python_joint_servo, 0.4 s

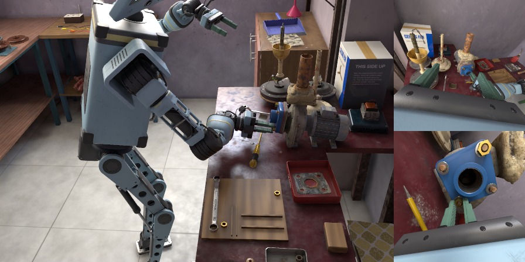R joints 53 18 -77 83 -42 -85 -165, 568 -150 834, 91 -38 -15, 12 -12 99, 18. L joints 65 55 -28 130 -110 57 14, 491 167 1180, 64 -67 -39, -72 -69 0, 90. Torso joints 473. Base. Camera -49 -1456 1773, 18 82 -55, 97 -25 -6
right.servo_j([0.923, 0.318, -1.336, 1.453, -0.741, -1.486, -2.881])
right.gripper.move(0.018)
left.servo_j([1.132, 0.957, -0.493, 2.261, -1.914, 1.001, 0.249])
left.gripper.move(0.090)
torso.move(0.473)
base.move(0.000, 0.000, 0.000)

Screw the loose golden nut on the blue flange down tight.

right.servo_j([0.832, 0.288, -1.199, 1.447, -0.838, -1.416, -2.316])
right.gripper.move(0.000)
